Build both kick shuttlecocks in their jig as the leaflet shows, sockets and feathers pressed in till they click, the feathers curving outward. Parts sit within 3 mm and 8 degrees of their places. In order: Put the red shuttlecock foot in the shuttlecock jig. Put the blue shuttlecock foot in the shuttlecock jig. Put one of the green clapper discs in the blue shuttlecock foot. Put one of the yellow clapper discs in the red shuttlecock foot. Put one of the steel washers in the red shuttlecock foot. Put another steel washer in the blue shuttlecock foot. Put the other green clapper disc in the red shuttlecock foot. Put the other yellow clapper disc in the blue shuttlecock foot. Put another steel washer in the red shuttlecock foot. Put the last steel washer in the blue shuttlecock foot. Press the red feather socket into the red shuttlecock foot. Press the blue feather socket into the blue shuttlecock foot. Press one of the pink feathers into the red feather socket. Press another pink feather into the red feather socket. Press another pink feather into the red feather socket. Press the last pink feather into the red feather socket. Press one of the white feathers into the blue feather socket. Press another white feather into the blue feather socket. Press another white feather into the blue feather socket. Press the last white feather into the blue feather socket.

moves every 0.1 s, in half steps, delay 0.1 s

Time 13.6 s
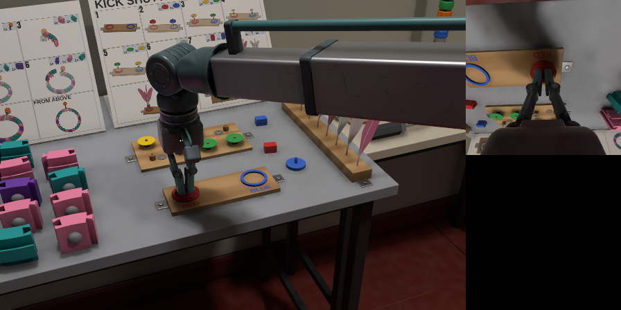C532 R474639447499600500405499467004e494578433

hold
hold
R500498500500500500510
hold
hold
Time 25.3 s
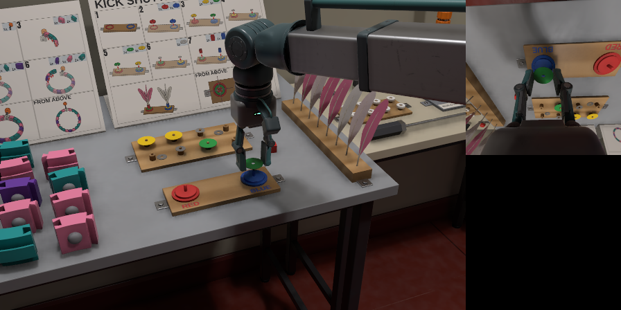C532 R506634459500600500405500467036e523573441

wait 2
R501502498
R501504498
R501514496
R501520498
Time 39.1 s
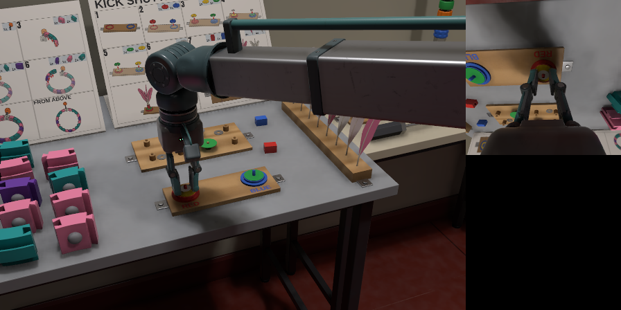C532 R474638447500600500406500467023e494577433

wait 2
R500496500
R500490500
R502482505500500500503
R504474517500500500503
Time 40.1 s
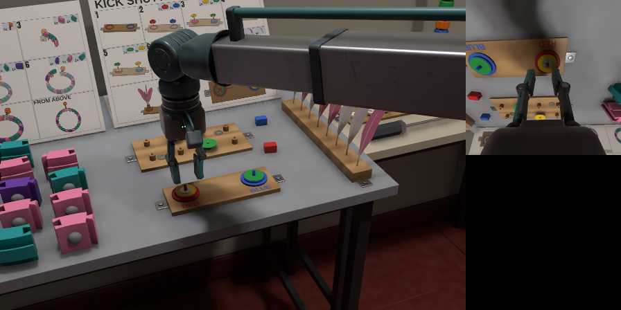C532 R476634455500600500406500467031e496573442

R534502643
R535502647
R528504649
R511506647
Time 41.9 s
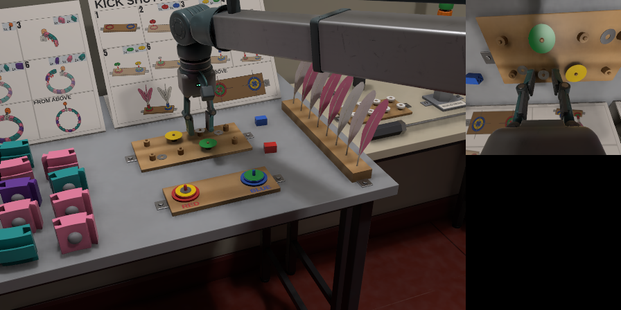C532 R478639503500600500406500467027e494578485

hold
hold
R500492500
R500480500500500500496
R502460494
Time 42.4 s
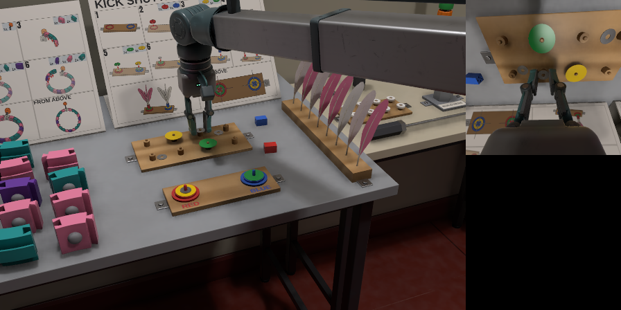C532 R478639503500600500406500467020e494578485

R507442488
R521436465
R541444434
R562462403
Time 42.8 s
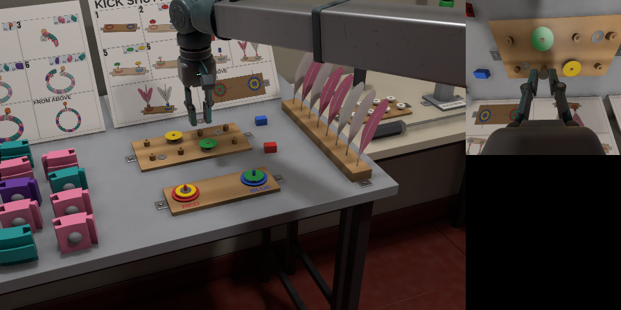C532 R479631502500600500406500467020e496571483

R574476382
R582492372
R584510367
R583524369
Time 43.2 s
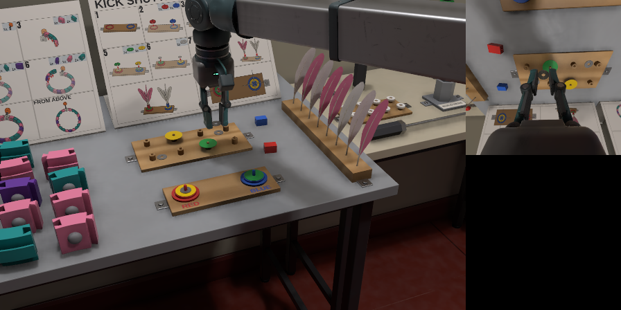C532 R489626485500600500406500467020e506567467

R581536374
R568536393
R551532419
R531522450
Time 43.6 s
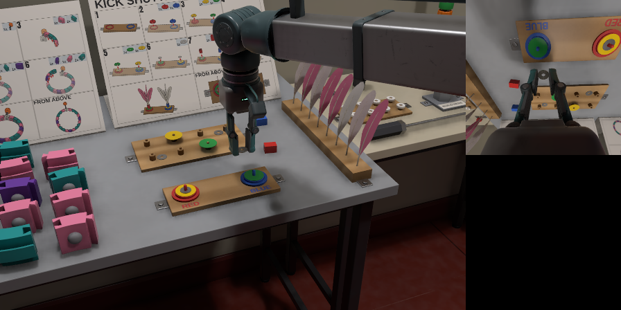C532 R502631465500600500406500467020e519571447

R516514474
hold
hold
hold
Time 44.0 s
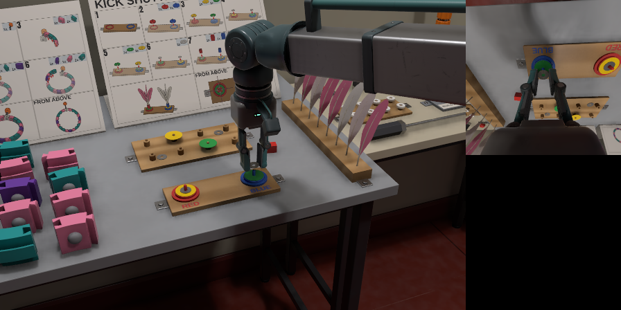C532 R506634459500600500406500467020e523573441

R502504501
R502508501
R502516501
R500520500
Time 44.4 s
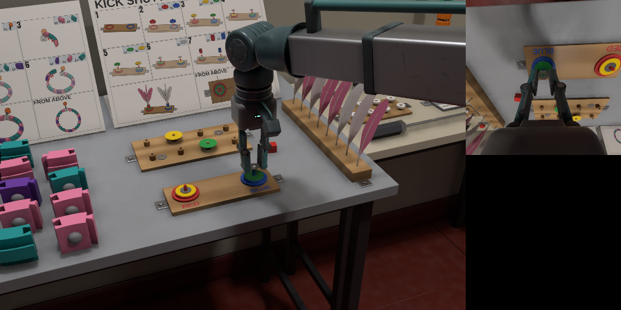C532 R506635459500600500406500467020e524574441

R500522500
R500520500
hold
hold
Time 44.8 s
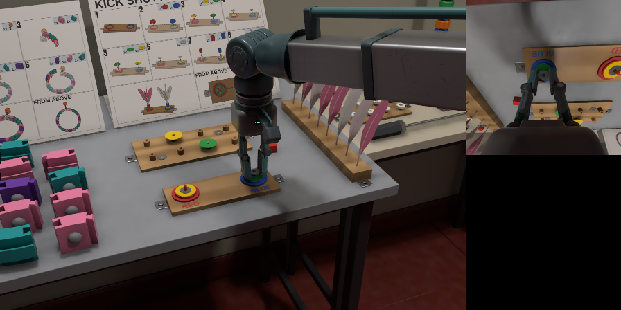C532 R506638459500600500406500467020e523576441

hold
hold
R500500500500500500510
R500500500500500500508
hold
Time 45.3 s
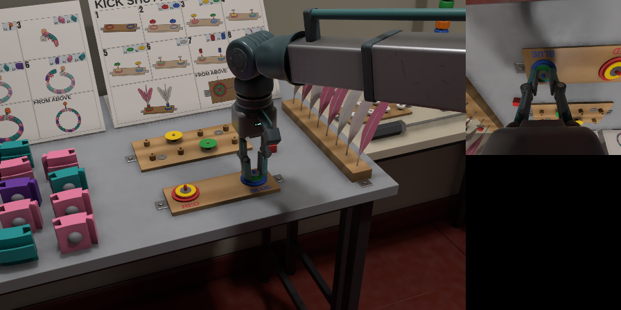C532 R506638459500600500406500467024e523577441

hold
hold
R500496500
R499488502
R495478507
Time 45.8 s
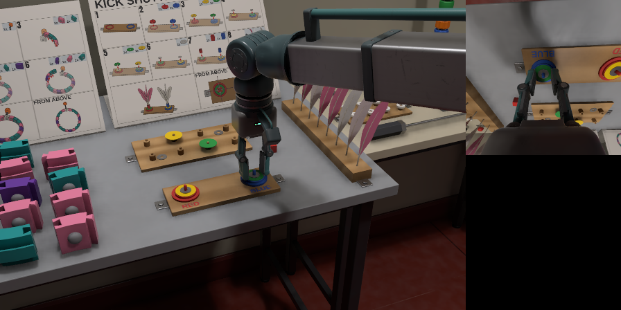C532 R506638459500600500406500467028e523576441

R487472517500500500519
R468470539
R451474563
R434478586
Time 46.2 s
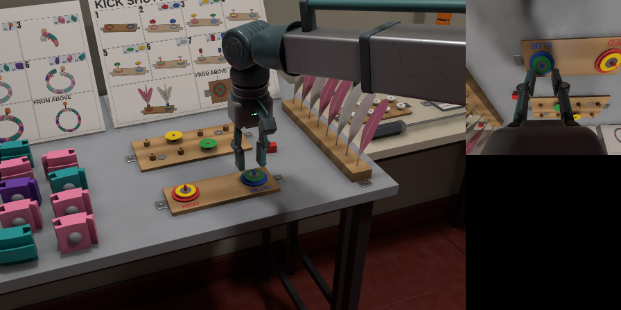C532 R503633463500600500406500467040e520573446

R423486599
R418498606
R419512602
R431528589
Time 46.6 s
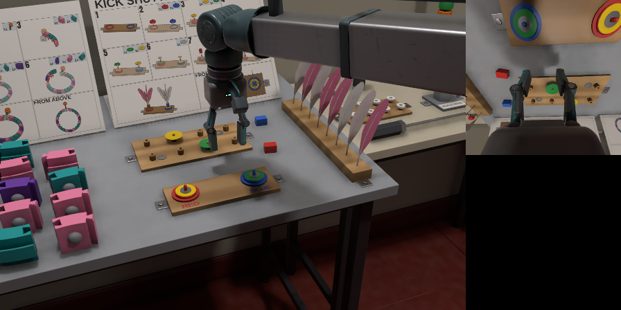C532 R490632479500600500406500467047e507572461

R446540572
R465540547
R482532525
hold
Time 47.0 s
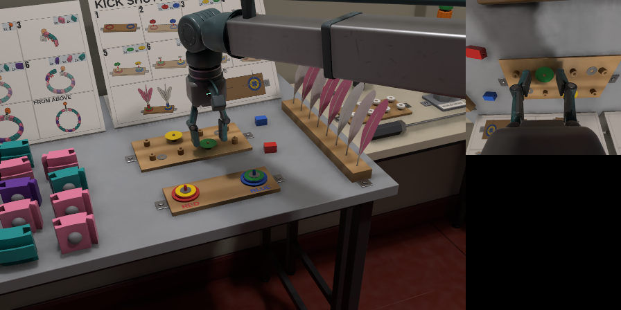C532 R483638489500600500406500467047e500577471

hold
hold
hold
R500500500500500500485
hold
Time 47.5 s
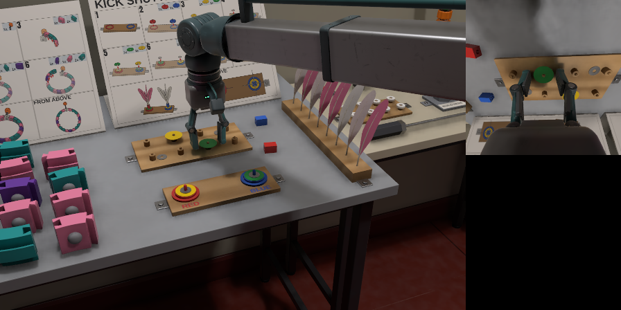C532 R483639489500600500406500467047e500578471

hold
hold
hold
hold
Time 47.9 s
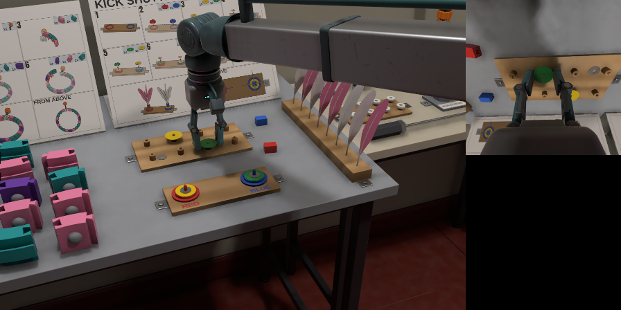C532 R483639489500600500406500467037e500578471

R500500500500500500494
R500490500
R498478499
R500458496
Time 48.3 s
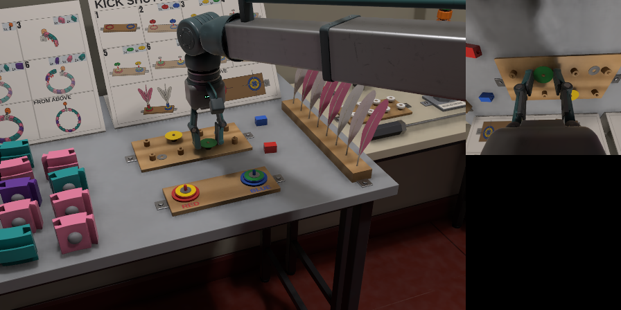C532 R483639489500600500406500467037e500578471

R496444488
R492446465
R487456438
R481478403
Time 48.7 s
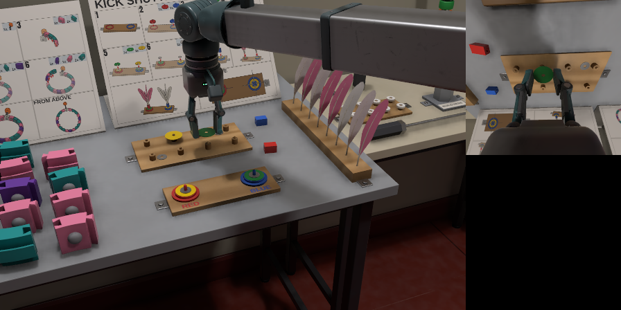C532 R482631486500600500406500467037e500571469

R476494382
R472508368
R471516365
R473522371
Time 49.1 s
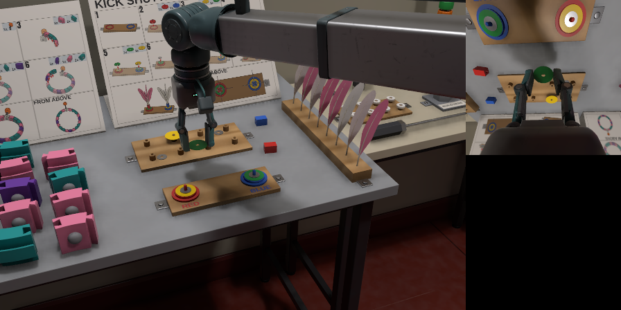C532 R478630465500600500406500467037e496570449

R476524382
R481522408
R487516438
R494510466
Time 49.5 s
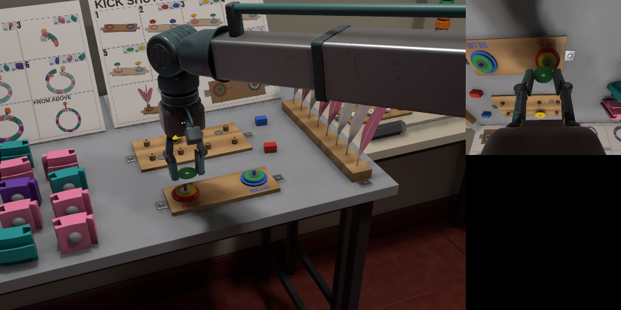C532 R475633449500600500406500467037e494573434

hold
hold
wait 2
R500504500
R500508500
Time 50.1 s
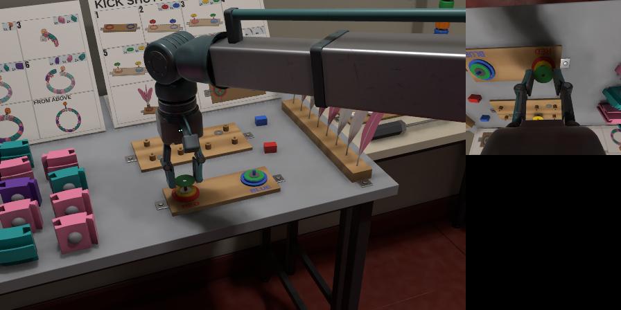C532 R474634447500600500406500467037e494573432

R500516500
R500524500
R500526500
R500522500
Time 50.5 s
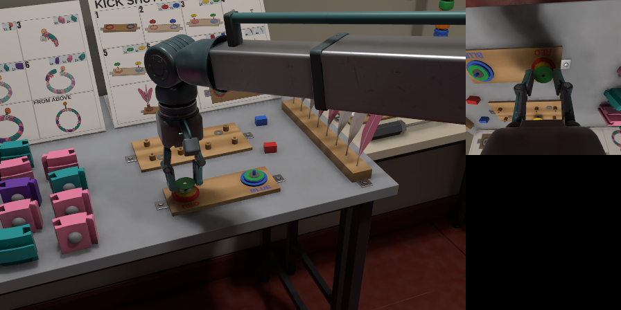C532 R474637447500600500406500467037e494576433

hold
R500506500
hold
hold
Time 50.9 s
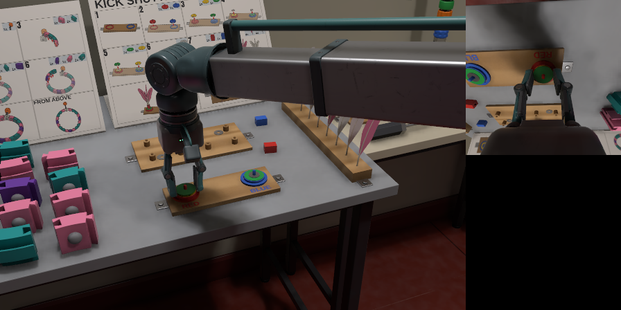C532 R474639447500600500406500467037e494577433

hold
R500500500500500500510
R500500500500500500508
hold
hold
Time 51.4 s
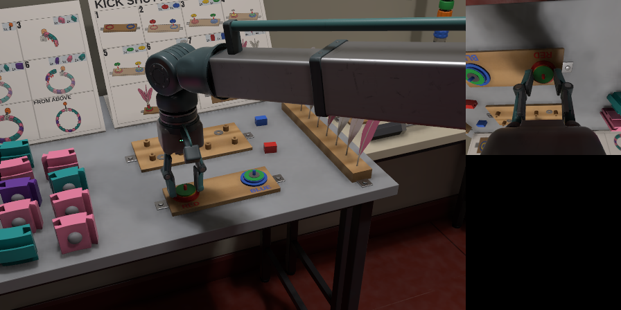C532 R474639447500600500406500467045e494578433

hold
R500492500
R499484504
R497476518
R492470538500500500503
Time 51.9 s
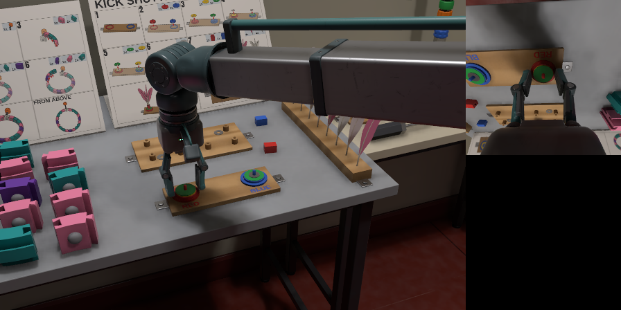C532 R474638447500600500406500467045e494576433

R485476575
R477484609
R472494639
R469500653
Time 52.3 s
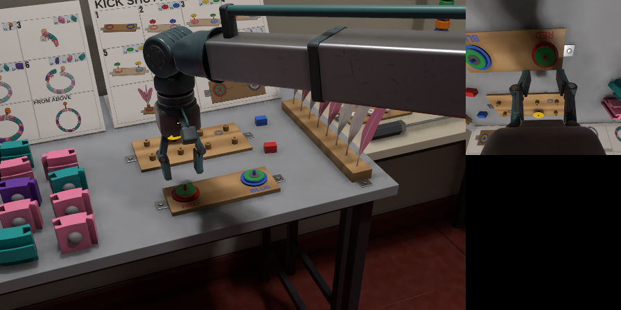C532 R472634459500600500406500467048e490573447

R469506659
R469510657
R472518645
R475522625
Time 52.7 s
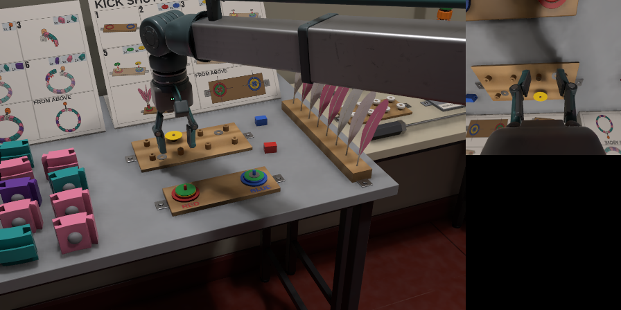C532 R467635481500600500406500467048e486574464

R482524587
R489522552
R496516522
hold
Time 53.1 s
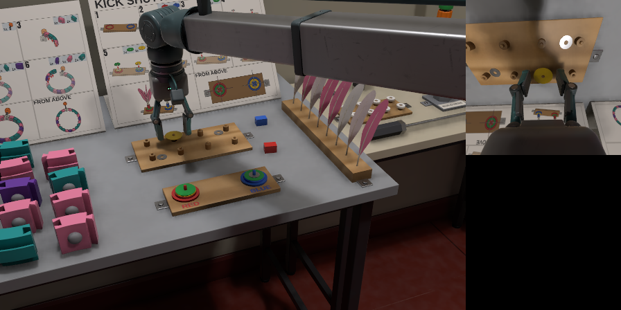C532 R464638497500600500406500467048e481578480

hold
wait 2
R500500500500500500484
hold
hold
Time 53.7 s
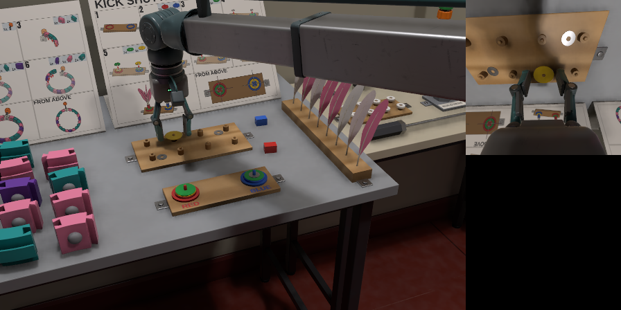C532 R464639498500600500406500467048e481579481

hold
hold
hold
R500494500
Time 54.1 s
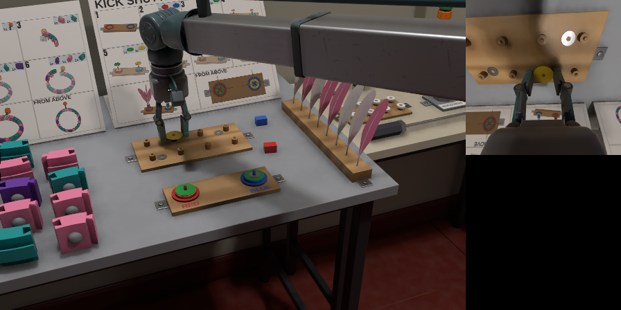C532 R464639498500600500406500467037e481579481

R500480500500500500494
R503460497
R507438492
R526430476
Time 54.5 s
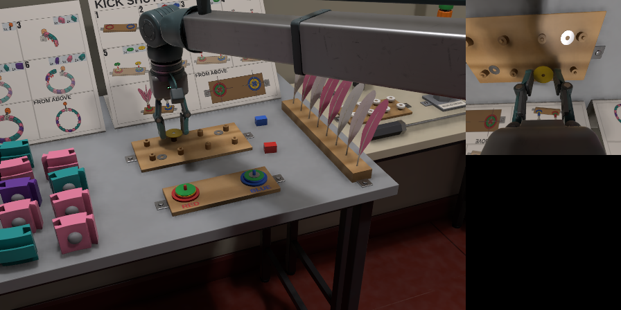C532 R464636498500600500406500467037e482574480

R550434452
R578452429
R597472410
R609492397
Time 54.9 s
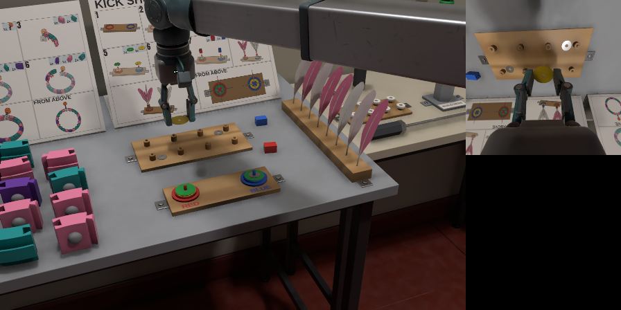C532 R472626491500600500406500467037e492566471

R613510392
R614518393
R614524393
R608526399
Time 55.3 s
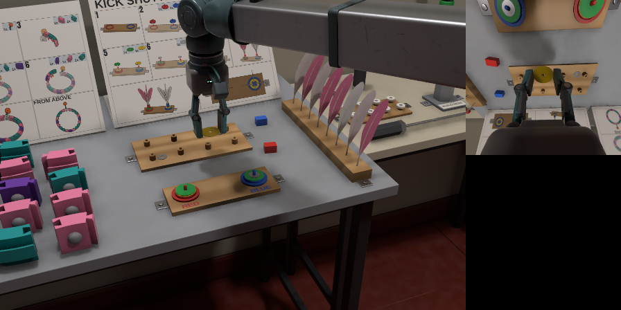C532 R490627474500600500406500467037e510568454

R595530410
R573532431
R546530457
R522522481
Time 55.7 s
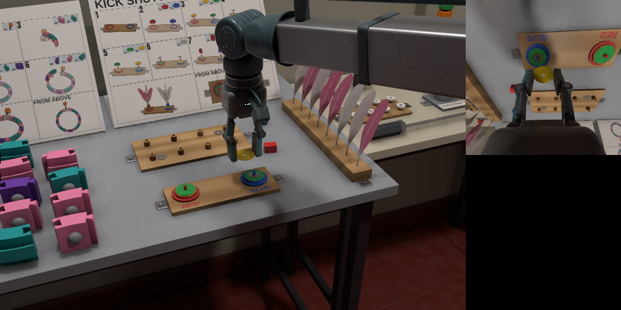C532 R503631461500600500406500467037e521570444

R509514493
hold
hold
hold
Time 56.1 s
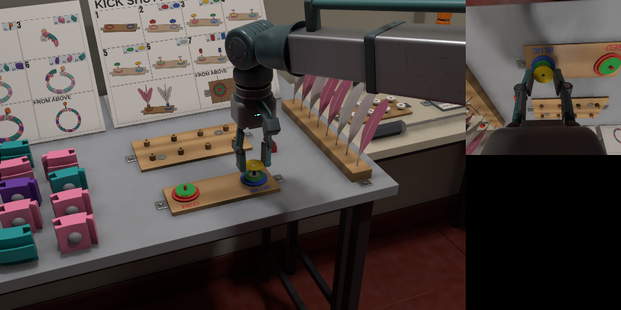C532 R506634459500600500406500467037e523573441

R500504500
R500508500
R500518500
R500524500
R500526500
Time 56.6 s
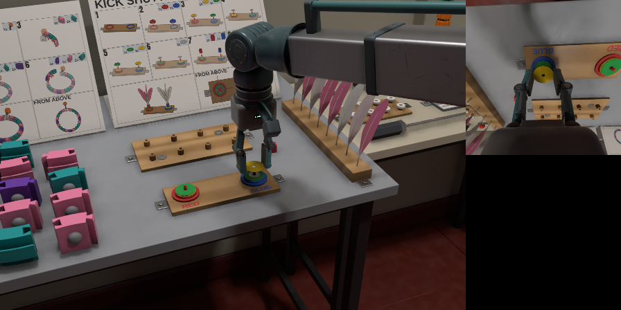C532 R506636459500600500406500467037e523575441

R500522500
hold
hold
hold
